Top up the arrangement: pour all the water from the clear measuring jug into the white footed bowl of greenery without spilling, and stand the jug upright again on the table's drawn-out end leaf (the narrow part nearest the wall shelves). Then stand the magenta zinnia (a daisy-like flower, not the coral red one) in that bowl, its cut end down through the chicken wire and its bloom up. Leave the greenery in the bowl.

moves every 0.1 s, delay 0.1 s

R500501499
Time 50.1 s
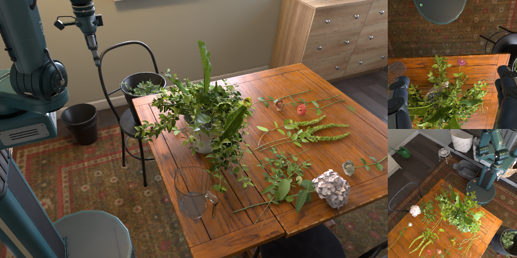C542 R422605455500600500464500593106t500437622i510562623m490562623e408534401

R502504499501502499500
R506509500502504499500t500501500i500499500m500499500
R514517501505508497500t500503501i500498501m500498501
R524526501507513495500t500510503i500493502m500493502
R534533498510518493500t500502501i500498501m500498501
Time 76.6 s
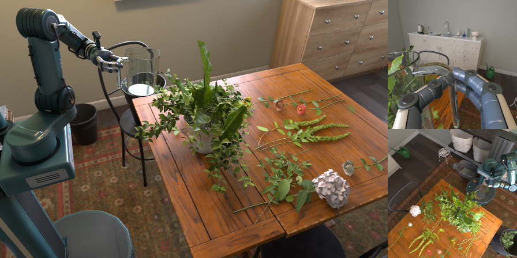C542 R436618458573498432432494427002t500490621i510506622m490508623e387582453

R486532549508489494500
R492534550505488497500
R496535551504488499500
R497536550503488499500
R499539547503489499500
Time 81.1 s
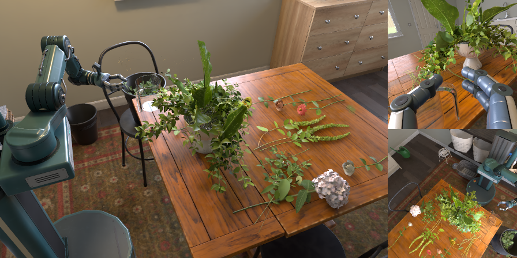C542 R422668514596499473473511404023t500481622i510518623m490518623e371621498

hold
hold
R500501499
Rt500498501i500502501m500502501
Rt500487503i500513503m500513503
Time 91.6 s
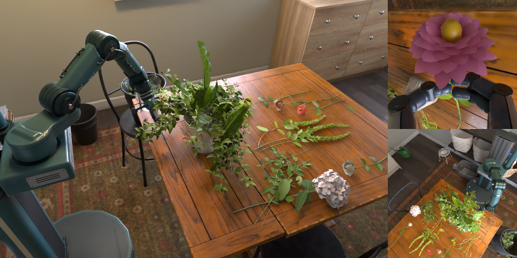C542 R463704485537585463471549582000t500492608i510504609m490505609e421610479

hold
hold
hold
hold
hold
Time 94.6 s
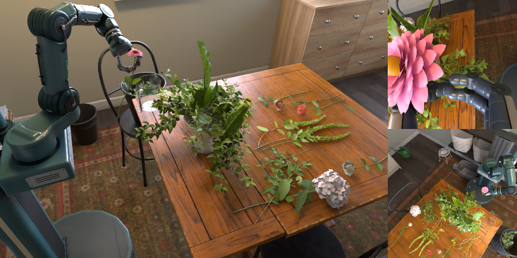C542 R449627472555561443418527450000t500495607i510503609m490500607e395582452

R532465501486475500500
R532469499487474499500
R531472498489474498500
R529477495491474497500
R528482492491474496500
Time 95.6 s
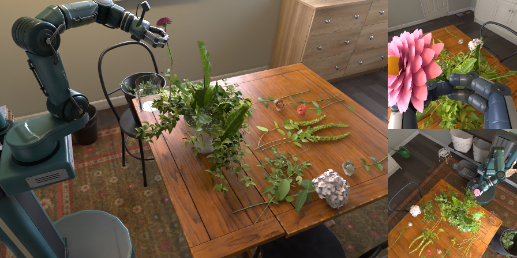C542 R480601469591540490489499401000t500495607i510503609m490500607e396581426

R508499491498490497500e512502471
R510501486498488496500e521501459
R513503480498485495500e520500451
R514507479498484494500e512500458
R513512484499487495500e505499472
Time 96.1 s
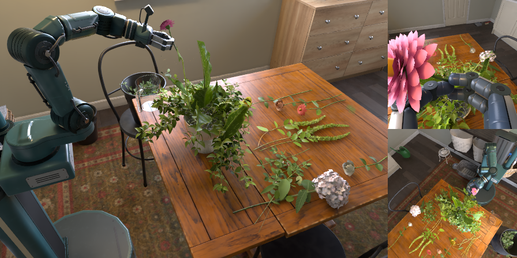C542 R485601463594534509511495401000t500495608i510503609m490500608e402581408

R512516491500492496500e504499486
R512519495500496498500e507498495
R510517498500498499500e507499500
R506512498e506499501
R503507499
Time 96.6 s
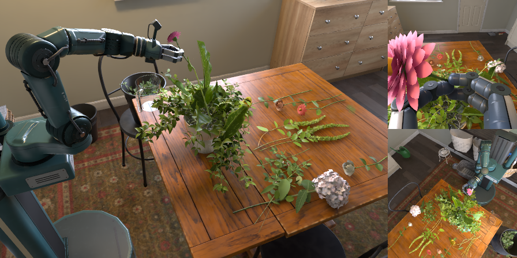C542 R492608459594528522524493403000t500495608i510503609m490500608e406581401

hold
R499501499
hold
hold
R499499499501500500500
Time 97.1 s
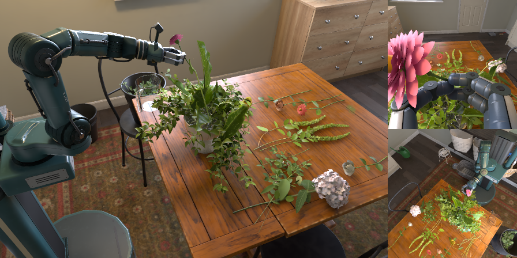C542 R493610459594528522525493403000t500495608i510503609m490500608e407581402

R499496499t500504498i500495498m500498499
R499491500503501500500t500502499i500496499m500499500
R498486501505502500500e502500497
R498481501506503501500i500496498e504500497
R498478501507504501500t500504497m500499499e503500498
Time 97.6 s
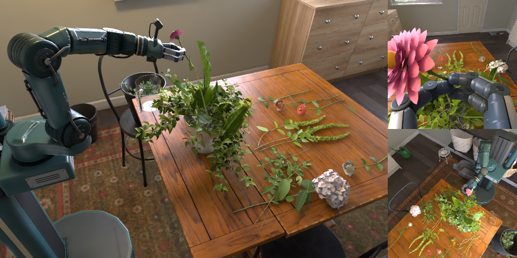C542 R493606459594527522523497403000t500494609i510503610m490500608e407581401

R498478501509505501500e503500500
R497481502510505501500
R498484501510505501500
R498485501511505500500
R498487501512506501500
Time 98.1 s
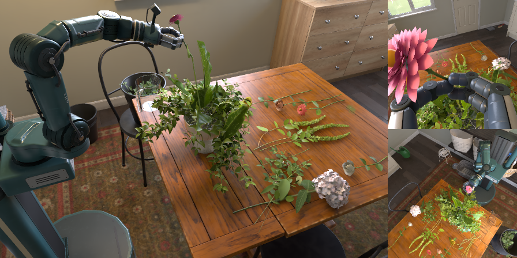C542 R492595460595526518515513402000t500494609i510503610m490500608e408581401

R497487501512506501500
R498489500511506501500
R498492499511506501500
R497495499511506501500
R497498498511505501500
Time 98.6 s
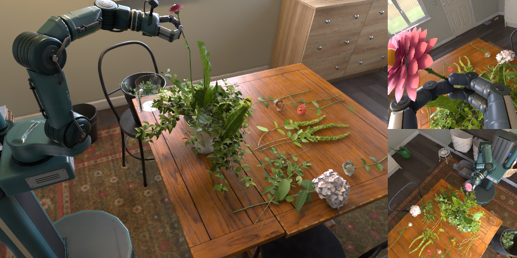C542 R491588461596525513504534406000t500494609i510503610m490500608e408581404

R497500498511505501500
R497501497511506501500
R497502497511506501500
R497503497512506501500
R498506496512505501500
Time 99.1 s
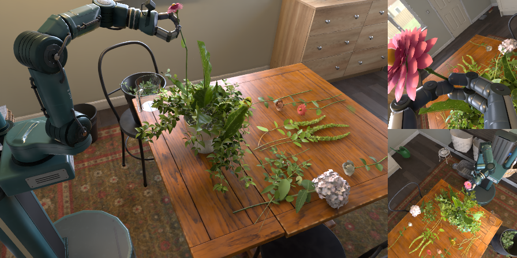C542 R490588461596525508494552415000t500494609i510503610m490500608e408581405

R498511495511505501500
R499516494510506502500
R500520494510505502500
R501522494509504501500
R501522495507504501500
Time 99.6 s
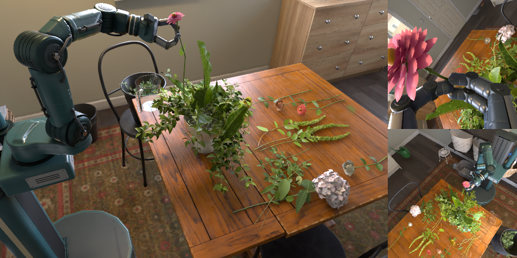C542 R490594459596527504484568428000t500494609i510503610m490500608e408581405

R501522497505503501500
R501522499
R501520499
R501517499
R501513500
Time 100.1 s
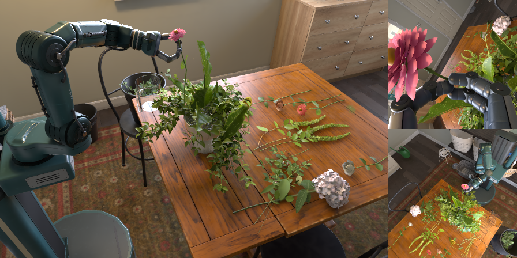C542 R491605458596527502481573434000t500494609i510503610m490500608e409581406

R500508500
R500505499
hold
hold
hold
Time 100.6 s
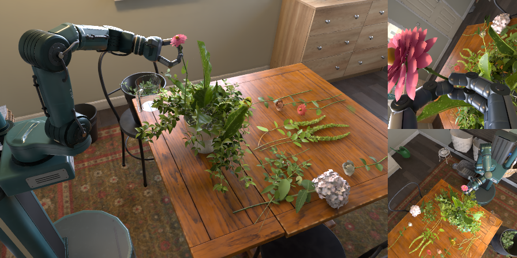C542 R492609458596527502481573434000t500494609i510503610m490500608e410581407

R500501498
R503502498
R506504497
R508506496
R509508495
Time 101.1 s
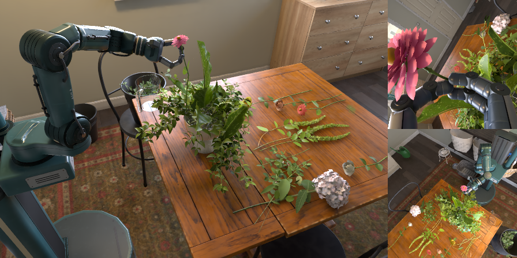C542 R493609457596527502481573434000t500494609i510503610m490500608e411581408

R510510495
R508512497
R505514498
R502514498
R501515499
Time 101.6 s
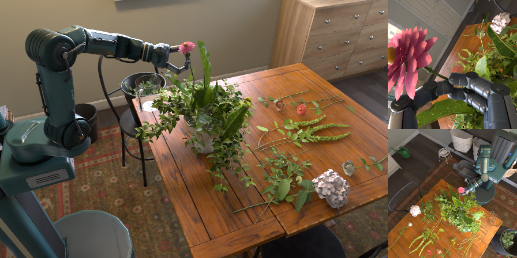C542 R498615456596527502481573434000t500494609i510503610m490500608e413581410

R500516499
R499516500
R499514500
R499512500
R499509499
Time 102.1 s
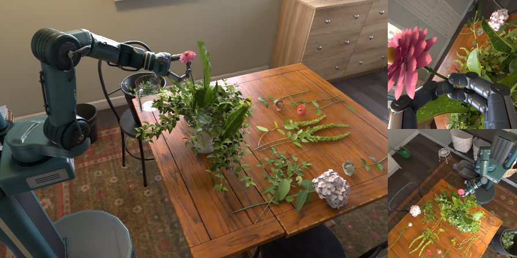C542 R498622456596527502481573434000t500494609i510503610m490500608e415582412

R500506499
hold
hold
hold
R499502499
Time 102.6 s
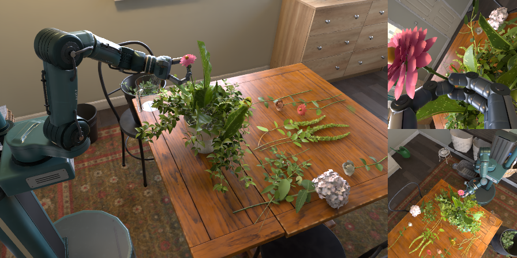C542 R498625457596527502481573434000t500494609i510503610m490500608e416582413

R500504499
R501507499
R501509499
R501512500
R501514500
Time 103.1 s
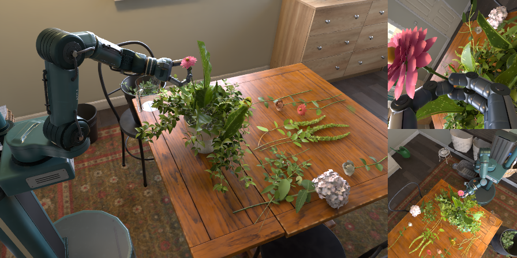C542 R499627457596527502481573434000t500494609i510503610m490500608e417583415

R500514500501500499500
R497514499501500497500
R492513499500500495500
R489511499500500494500
R487509500501499493500
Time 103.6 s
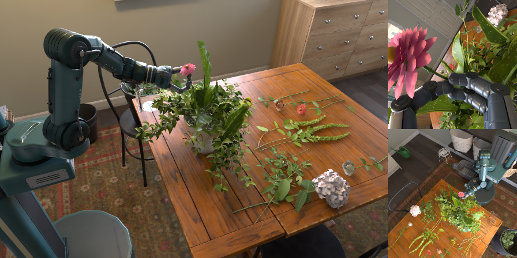C542 R498634457597523502484574435000t500494609i510503610m490500608e419585419

R486509499501499492500
R486510498501500491500
R487510498502500491500
R488509498502500492500
R490508497501500494500
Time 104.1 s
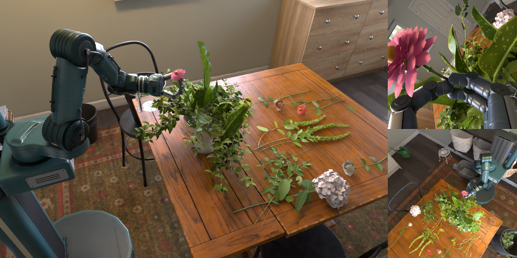C542 R491638457600509504496577436000t500494609i510503610m490500608e420587425

R493506498501500495500e500507505
R495504498
hold
R499501499500500499500
hold
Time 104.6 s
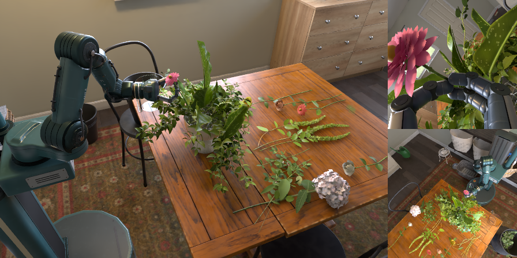C542 R488641456600501504501578437000t500494609i510503610m490500608e420590429

hold
Rt500503498i500497498
Rt500501500i500499500m500499500
Rt500499500i500501500m500501500
Rt500498500i500502500m500502500
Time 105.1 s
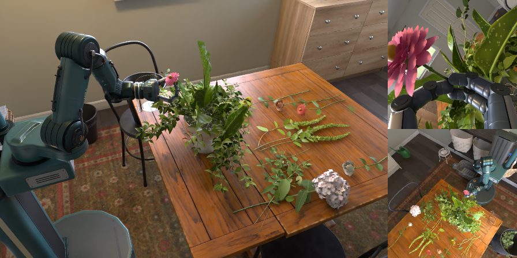C542 R488641457600501504502578437000t500494609i510503610m490500608e420591429

Rt500496500i500504500m500504500
Rt500495500i500505500m500505500
Rt500488500i500513499m500514500
Ri500513499m500515500
Rt500493499
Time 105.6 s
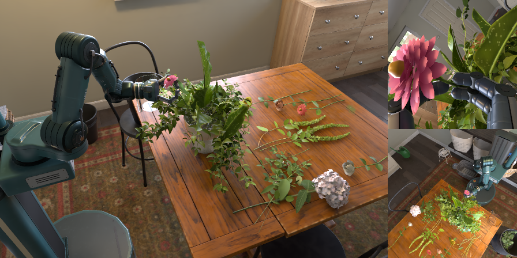C542 R488641457600501504502578437006t500487609i510509610m490507608e420591429

Rt500497500m500507501
Rt500499500
hold
hold
hold
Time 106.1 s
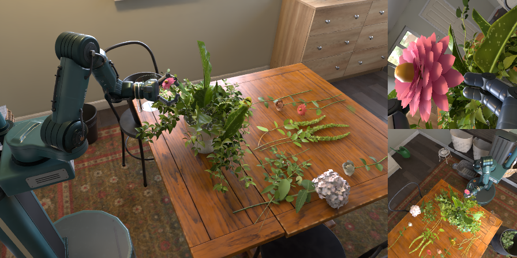C542 R488641457600501504502578437024t500480609i510519609m490519609e420591429

Rt500499500i500501500m500501500
R497502499499500500500
R495503498498501500500t500497500i500503500m500503500
R491504498495501500500
R487505498492501500500t500497500i500503500m500504500
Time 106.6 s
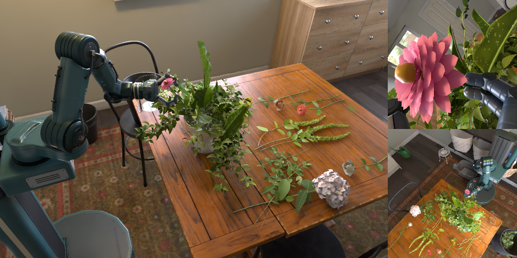C542 R487641456600501503501577436027t500479609i510520609m490520609e420591430

R483506498489501500500t500497500i500503500m500504500
R480506498485502501500t500497500e490501502
R477505497482503501500t500496500i500504500m500505500e486501500
R475504495479503500500i500504500e485500499
R475504495477503500500t500496500i500505500m500506500e485501499
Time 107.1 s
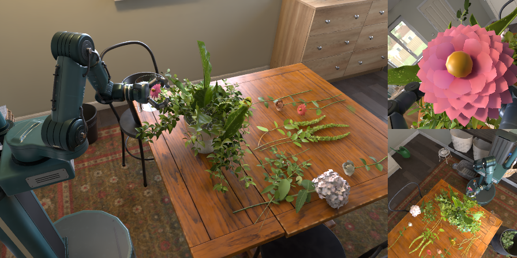C542 R478644456600502500499560420036t500474608i510525609m490524609e415591432

R476504495476504501500i500504499m500506500e486499500
R477503495478503501500t500497500i500504499m500507500e487499502
R480502496482502500500i500502499m500503500e488500499
R486502497487502500500t500498500i500501500m500500501
R492502497492502500500i500499500m500499500
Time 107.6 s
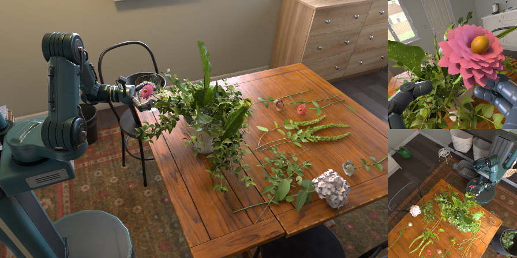C542 R466645454600501495495523403047t500470608i510531609m490532609e408592434

hold
R499501499499500500500m500499500
hold
hold
hold
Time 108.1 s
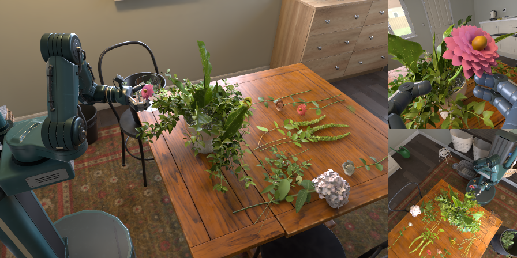C542 R464645453600501493493516401047t500469608i510531609m490531609e407593434

hold
hold
hold
hold
hold
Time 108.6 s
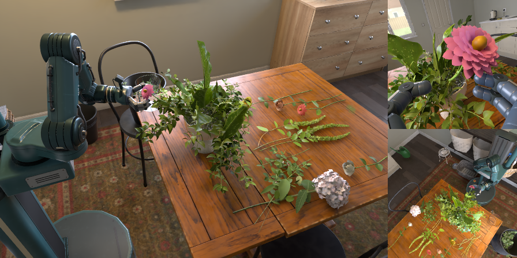C542 R464645453600501493493516402047t500469608i510531609m490530609e407593434

hold
hold
R500501499502501500500i500499500m500499500
R501502499504503499500t500503500i500497500m500497499
R502503499508505498500t500500501i500499500m500499500
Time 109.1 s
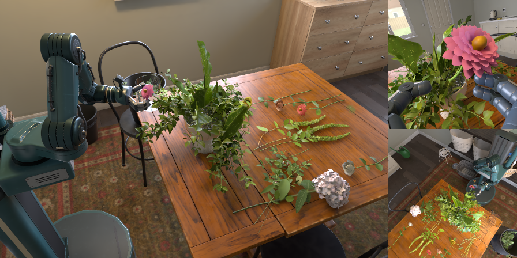C542 R464645453600501493493517402047t500469608i510531609m490530609e407593434

R503504500512507497500t500504499i500496499m500496499
R504504500515509496500t500502499i500499500m500499500
R506505500517510495500t500504499i500498500m500498500
R508505499517510495500t500501500
R509504498516509495500t500503500i500497500m500497500
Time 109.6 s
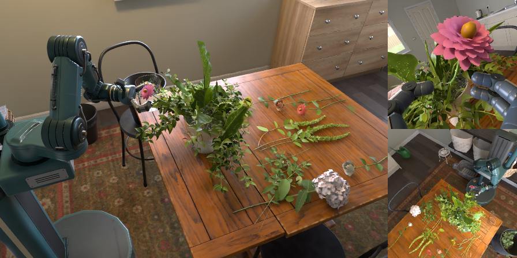C542 R466647454598498479481539410041t500472608i510528609m490527609e409597440

R510503496515509495500t500500501i500500501m500500501
R511502495515509496500t500502500i500498500m500498500
R511502495513507497500i500497500m500497500
R510501496510506497500t500504500i500495500m500495500
R507501497507504498500i500495500m500495500
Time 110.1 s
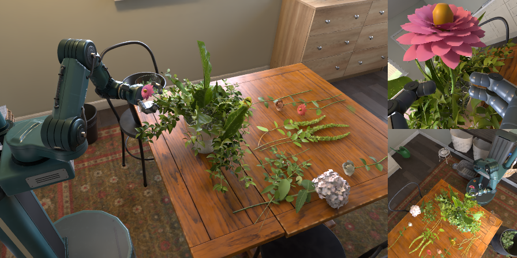C542 R471648452593499463472563428036t500474608i510525609m490525609e414601443

R504501497504502499500t500503500
R501501497502501499500t500498500i500499500m500499500
R500501498t500501499i500498499m500498499
Rt500499500i500499500m500499500
Rt500503499i500497499m500497499
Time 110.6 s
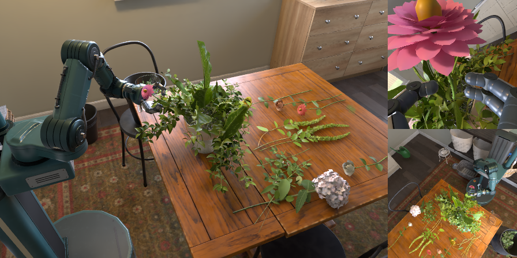C542 R474648451591499458470569434030t500477608i510521609m490520609e416602443

Rt500504500i500497500m500497500
Rt500505500i500496500m500496500
Rt500504501i500496501m500496501
Rt500504501i500496501m500496501
Rt500503500i500495500m500496500
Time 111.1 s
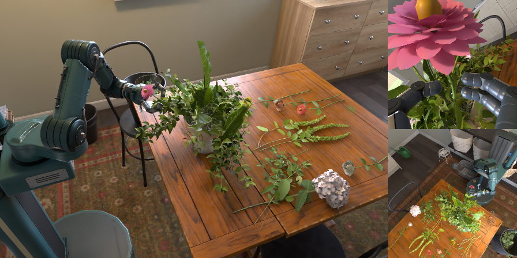C542 R474648451591499458470569434020t500482608i510516609m490516609e416602443

Rt500504500i500495500m500495500
Ri500495500m500495500
Rt500504500i500495500m500495500
Rt500504500i500495500m500495500
Rt500504500i500495500m500495500
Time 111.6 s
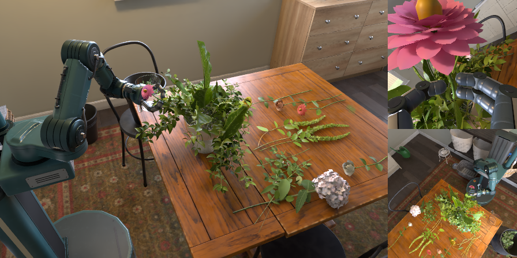C542 R474648451591499459470569434009t500486609i510510609m490510609e416602443

Rt500504499i500495500m500495500
Rt500505499i500496500m500496500
Rt500503500m500499500
Rt500501499i500499499m500498499
Rt500503497i500497497m500496497
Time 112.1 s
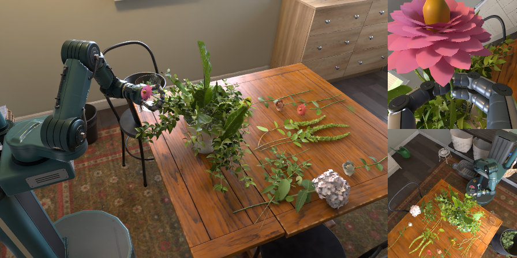C542 R474648451591499459470569434000t500491609i510504610m490505610e416602443

Rt500504496i500496497m500495496
Ri500497498
Rt500505497i500497498m500495497
Rt500504498i500497499m500495498
Ri500498499
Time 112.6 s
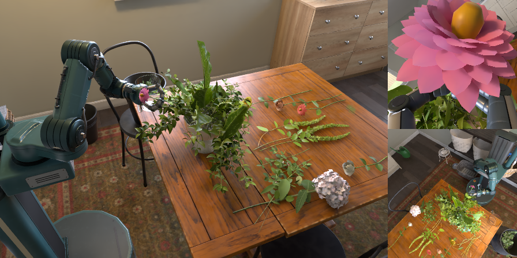C542 R474648451591499458470569434000t500492607i510502608m490504609e416602443

Rt500503499
hold
hold
Ri500498499m500494496
hold
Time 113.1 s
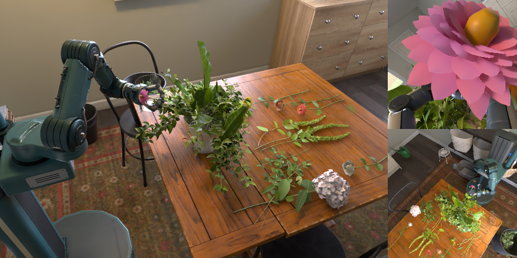C542 R474648451591499458470569434000t500493607i510502608m490504609e416602443

hold
hold
hold
hold
hold
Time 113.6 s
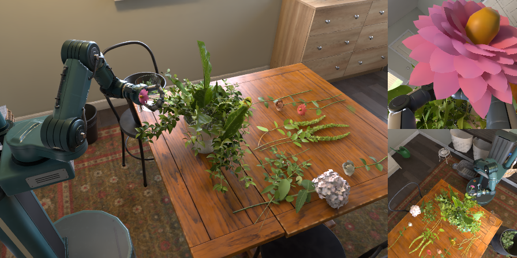C542 R474648451591499458470569434000t500493607i510502608m490504609e416602443

hold
hold
hold
hold
hold
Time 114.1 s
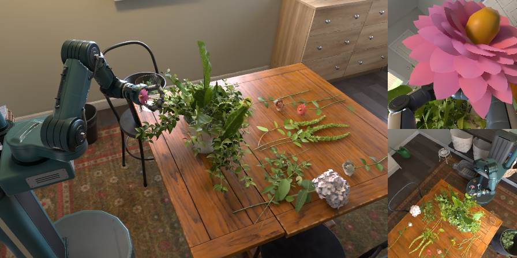C542 R474648451591499458470569434000t500493607i510502608m490504609e416602443

R500500499499499501500
R501499499498499502500
R501499500496498503500
R502498500495496505500
R503497500493495506500
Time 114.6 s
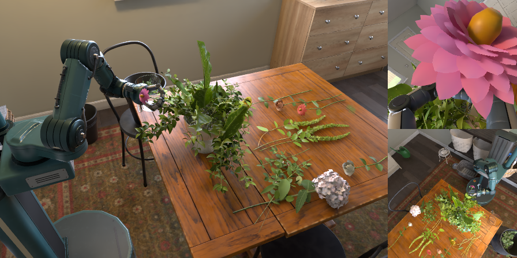C542 R474648451592501460469566431000t500493607i510502608m490504609e416601442

R503496500491495507500
R504496501491494508500
R504496501491494508500
R504496500491494507500
R503496500491494507500
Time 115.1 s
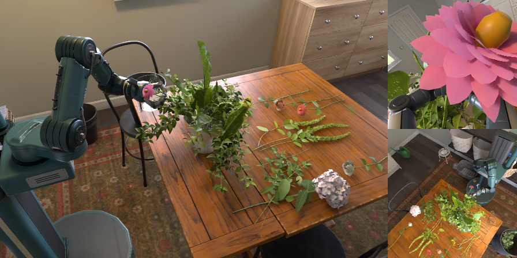C542 R476646453595508469469550419000t500493607i510501608m490504609e415596437

R503496500491494508500
R504496501491495508500
R504496501492495507500
R503497500493496505500
R501498499495497503500t500503499i500499500m500494496
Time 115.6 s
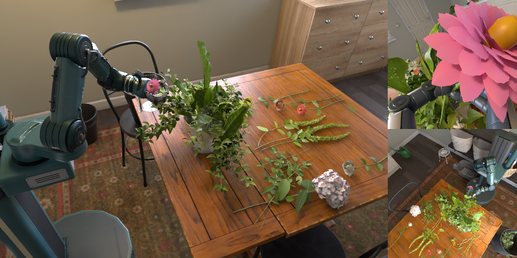C542 R479643454596516476472531409000t500493607i510501608m490503609e415591431

R500499500497498502500
Ri500498499
R500500499
hold
hold
